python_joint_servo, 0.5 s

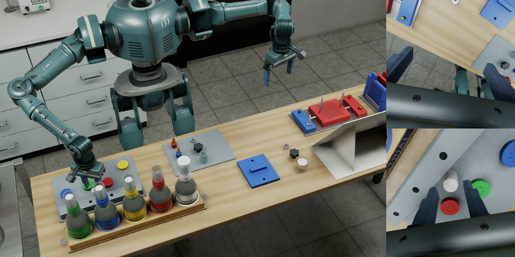R joints 66 63 -90 97 77 -71 70, 435 -346 873, 0 0 -100, -55 -83 0, 39. L joints 104 84 -90 110 -84 102 -136, 371 420 1119, 1 0 -100, 29 -96 1, 110. Torso joints 472. Base. Camera 1576 -302 2169, -69 22 -69, 33 94 -3
right.servo_j([1.160, 1.102, -1.565, 1.689, 1.338, -1.235, 1.214])
right.gripper.move(0.039)
left.servo_j([1.816, 1.469, -1.569, 1.926, -1.461, 1.783, -2.376])
left.gripper.move(0.110)
torso.move(0.472)
base.move(0.000, 0.000, 0.000)

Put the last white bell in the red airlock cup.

right.servo_j([1.140, 1.091, -1.569, 1.671, 1.327, -1.213, 1.212])
